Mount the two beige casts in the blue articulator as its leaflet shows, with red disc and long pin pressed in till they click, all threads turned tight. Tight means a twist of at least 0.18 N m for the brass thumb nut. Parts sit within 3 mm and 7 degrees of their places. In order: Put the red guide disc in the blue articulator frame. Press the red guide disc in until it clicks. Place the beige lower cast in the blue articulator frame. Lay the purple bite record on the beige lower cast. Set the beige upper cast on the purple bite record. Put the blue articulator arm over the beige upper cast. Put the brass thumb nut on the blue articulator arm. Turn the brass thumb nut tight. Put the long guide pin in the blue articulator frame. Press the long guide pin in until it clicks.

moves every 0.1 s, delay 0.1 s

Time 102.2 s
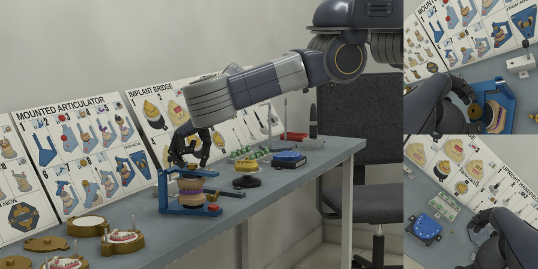C510 R590565785500600500411500545068t515505624i523588625m506588625r490541566l479540559e672555746 L491592660500600502600500499036t515479625i524427626m507428625r490460566l479461559e503542579

L502500499498480500500e492500525
L501500498499493500500
hold
hold
hold
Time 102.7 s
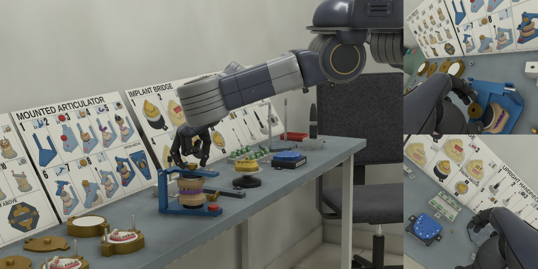C510 R590565785500600500411500545068t515505624i523588625m506588625r490541566l479540559e672555746 L491592659500600500597500523036t515479625i524427626m507428625r490460566l479461559e500543590

hold
Lt500494500i500507499m500507500
Lm500510500
Li499507500m500505500
Lt500495500i499505500m500505500
Lt500495500i500504500m500499500
Lt500498499i500502499m500502499
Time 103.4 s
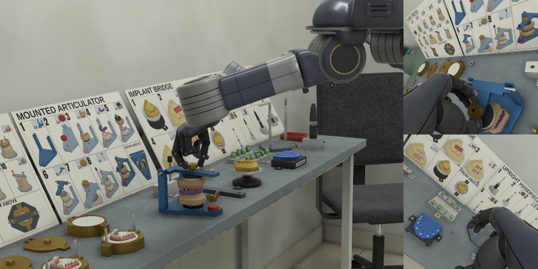C510 R590565785500600500411500545068t515505624i523588625m506588625r490541566l479540559e672555746 L491592659500600500597500523023t515473625i524435626m507435626r490460566l479461559e500543590

Lt501490497i499505498m499505498r500500498l500499499
Lt501482494i498509497m499510496r500500497l501500497
L501501499t502479493i498511497m499511496
L501502499i499511497r500500497l501499497
L501503499500502500500r500500497l501500497
L500503499500507500500i498511497
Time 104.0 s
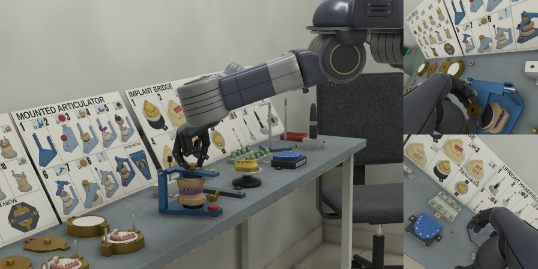C510 R590565785500600500411500545068t515505624i523588625m506588625r490541566l479540559e672555746 L491593659500600500597501523019t515470624i524436625m506436625r490460562l479461556e500543590

L500503499500515500500r500500497l500500498
L501502499500525500500e505488473
L501502498500535499500t501481494r500499497l500499498
L500503498500545499500e518480451
L501503498500550500500
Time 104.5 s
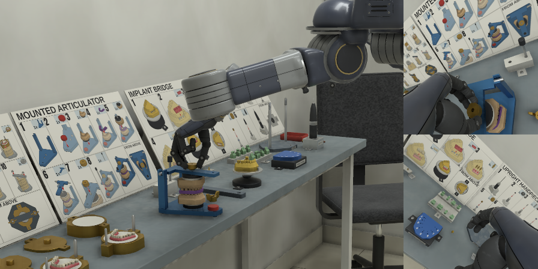C510 R590565785500600500411500545068t515505624i523588625m506588625r490541566l479540559e672555746 L491593659500600500597500478019t516471624i523436625m505437625r490459558l479460553e502539578

L501503498500549500500r500499498l500499499e521473460
L501503498500545499500
L501503498501538499500e509463487
L501503498501531500500t500481494r499498499l500499499
L501502497501528500500
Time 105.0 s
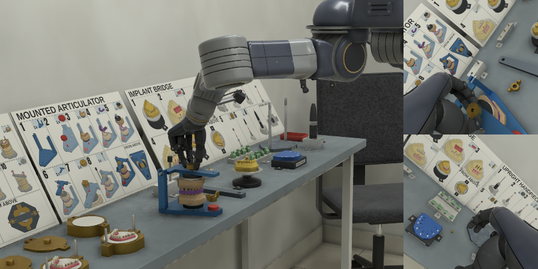C510 R590565785500600500411500545068t515505624i523588625m506588625r490541566l479540559e672555746 L491593659500600500550500413019t516471624i523436625m505437625r490458556l478459551e511522561

L500502497500528500500
L499503498500529500500
L500502498500530499500e498527500
L500502498500531499500
L500503498500538500500e490527515
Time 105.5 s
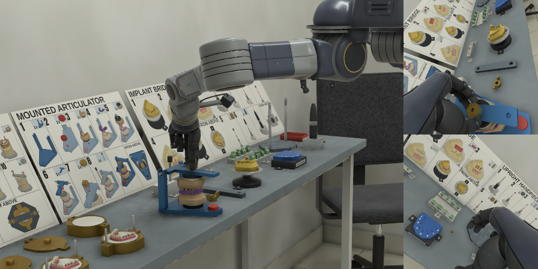C510 R590565785500600500411500545068t515505624i523588625m506588625r490541566l479540559e672555746 L491593659500600500497500400019t515470624i523436625m505437625r489457556l478458551e511523561

L500502498500547500500
L500502499500552500500e479516537
L500503499500554500500
L500502499500554500500e478501551
L500502499499554500500
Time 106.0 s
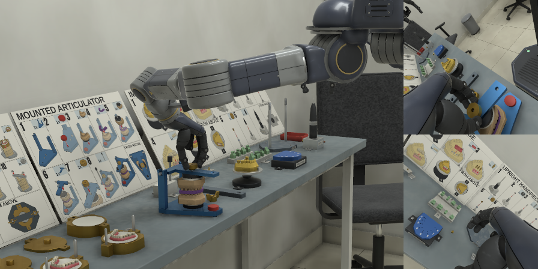C510 R590565785500600500411500545068t515505624i523588625m506588625r490541566l479540559e672555746 L491593659500600501419500441019t515470624i523436625m505437625r489457556l478458551e502533576

L500503499499554500500e485494554
L500503499499553500500
L500502500500553501500e494490545
L500502500500554501500e497484541
L500502500499547500500t499481494i499512496m501509497e499480536
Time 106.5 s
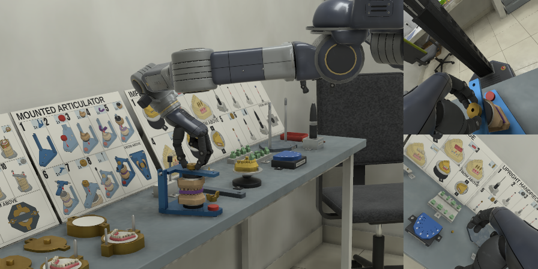C510 R590565785500600500411500545068t515505624i523588625m506588625r490541566l479540559e672555746 L491593659500600501407500538019t515470624i523436625m505437625r489457556l478458551e495529602

L500502500499536500500
L500502499500521500500
L500502499500505500500
hold
hold
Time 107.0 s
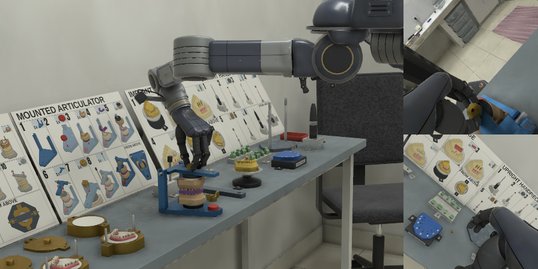C510 R590565785500600500411500545068t515505624i523588625m506588625r490541566l479540559e672555746 L491593659501600500431501573019t514471624i525437625m507436625r489457556l478458551e495524612

hold
hold
Lt502481494e500506500
Le500515499
L500502499t502484495i498508497m499508497e501516496
L500502499t500494499i499503499m500503499e501510497
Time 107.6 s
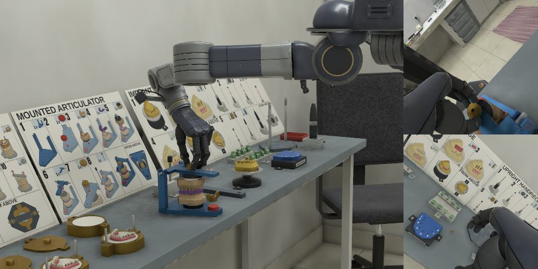C510 R590565785500600500411500545068t515505624i523588625m506588625r490541566l479540559e672556746 L491593659501600500431501573019t514471624i525437625m507436625r489457556l478458551e495526612

L500501499t500501500i500499500m500499500
L500499499t500502500i500498500m500498500
L500498499500499501500t500503500i500497500m500497500
L500498499500498501500t500504500i500496500m500496500
L500499499500495500500t500505500i500493500m500493500r500501502l500501501
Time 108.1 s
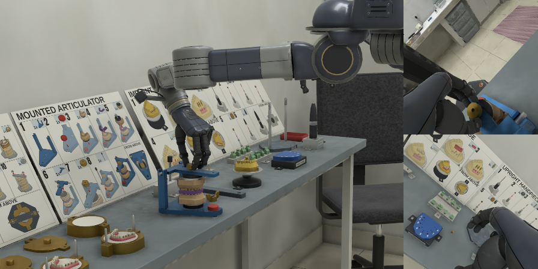C510 R590565785500600500411500545068t515505624i523588625m506588625r490541566l479540559e672555746 L491593660500600500431500572025t514474624i525433625m506433625r489457556l478458551e495529611

L501500498500485500500t501504500i499495500m500495500r500502506l501502505
L501500498501473500500t501503500r500502504l500502504
L500499498501461500500r501503504l501501506e500507479
L500500497500452500500r500501505
L500500497500448500500l501501504e505511461
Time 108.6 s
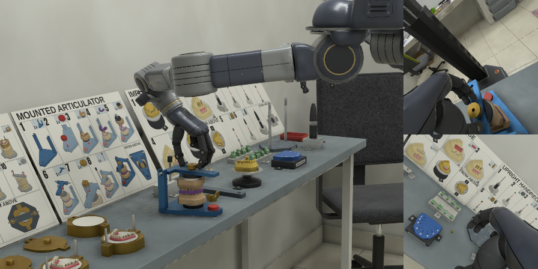C510 R590565785500600500411500545068t515505624i523588625m506588625r490541566l479540559e672555746 L491593659500600500405500531036t515478624i524428625m506427625r490460561l478460556e495531605

L501499498501447499500l500500502e509510454
L501499498501447500500r500500502
L501500498501447500500r500500501e518508449
L501499499501447500500
L501499499501447500500e523501455
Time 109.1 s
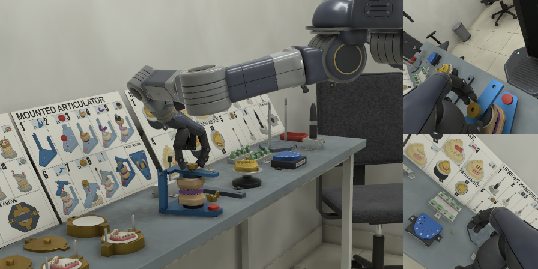C510 R590565785500600500411500545068t515505624i523588625m506588625r490541566l479540559e672555746 L491593659500600500424500435036t515479624i524428625m506427625r490460566l478461559e501537580

L502500499501448500500
L502500498500451500500e520485466
L502499499500456500500
L501500500500462501500
L502500500501466500500e505485492
